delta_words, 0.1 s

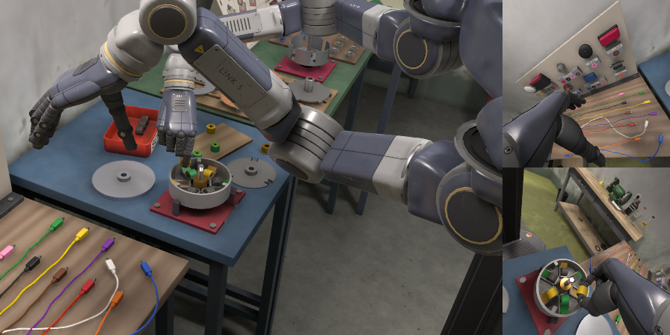R -69 694 985, 0 100 0, 9 0 -100, 5, tips 15 33 124, 16 60 125, 6 45 62, -10 42 56, -22 42 51. L -184 466 692, 0 100 0, 100 0 -8, 96, tips 15 12 123, 21 -106 124, 4 -106 125, -13 -107 122, -28 -104 102. Base. Camera 803, 6 58 81, 100 -9 0

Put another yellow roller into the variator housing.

R down 18 near 12 ccw 2 close 5t501510497i501491497m500500500r500500500l501500501 L right 0 tipaway 0 B500500500
